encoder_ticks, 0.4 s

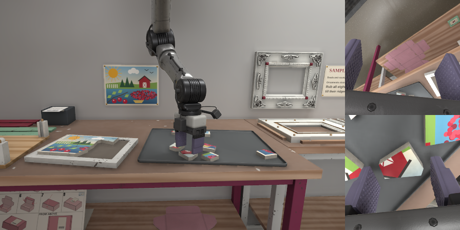R joints -28 32 -57 106 -10 -66 73, 8 -147 42, 0 0 -100, 12 99 0, 66. L joints 48 -2 -61 69 40 -96 56, 525 -64 276, 0 0 -100, 0 -100 0, 94. Torso joints 678. Base. Camera 530 309 292, -68 -70 -21, -71 70 1
1724,2409,1399,3259,1940,1298,2878,66,2593,2029,1353,2832,2504,953,2688,94,678,0,0,2048

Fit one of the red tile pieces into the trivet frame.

1733,2410,1391,3243,1944,1311,2886,66,2593,2029,1354,2833,2504,952,2689,94,677,0,0,2048
